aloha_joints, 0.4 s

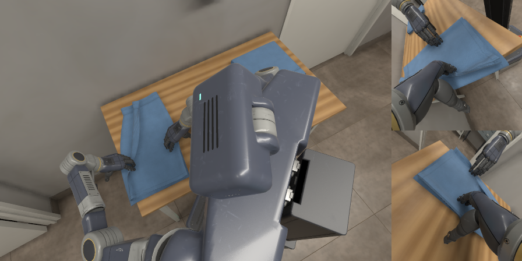R joints 95 57 -122 121 52 -53 -14, 322 -183 822, -5 -6 -100, 65 76 -8, 96, tips 15 -13 123, 21 106 124, 4 106 125, -13 107 121, -28 104 102. L joints 11 62 -68 49 84 -90 -98, 510 45 829, 9 10 -99, 64 76 13, 96, tips 16 12 123, 21 -105 124, 4 -107 125, -12 -107 122, -28 -104 102. Torso joints 586. Base. Camera 34 163 1794, 23 -39 -89, -92 -38 -7
[0.197, 1.080, -1.194, 0.851, 1.472, -1.570, -1.712, 1.00, 0.016, 0.012, 0.123, 0.021, -0.105, 0.124, 0.004, -0.107, 0.125, -0.012, -0.107, 0.122, -0.028, -0.104, 0.102, 1.652, 0.989, -2.127, 2.119, 0.916, -0.921, -0.239, 1.00, 0.015, -0.013, 0.123, 0.021, 0.106, 0.124, 0.004, 0.106, 0.125, -0.013, 0.107, 0.121, -0.028, 0.104, 0.102, 0.586, 0.000, 0.000, 0.000]

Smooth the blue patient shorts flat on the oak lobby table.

[0.194, 1.103, -1.181, 0.778, 1.476, -1.585, -1.775, 1.00, 0.016, 0.013, 0.123, 0.021, -0.105, 0.124, 0.005, -0.106, 0.124, -0.012, -0.107, 0.122, -0.028, -0.104, 0.102, 1.643, 0.987, -2.124, 2.113, 0.913, -0.932, -0.233, 1.00, 0.015, -0.013, 0.123, 0.021, 0.106, 0.124, 0.004, 0.105, 0.126, -0.013, 0.107, 0.121, -0.028, 0.105, 0.102, 0.586, 0.000, 0.000, 0.001]
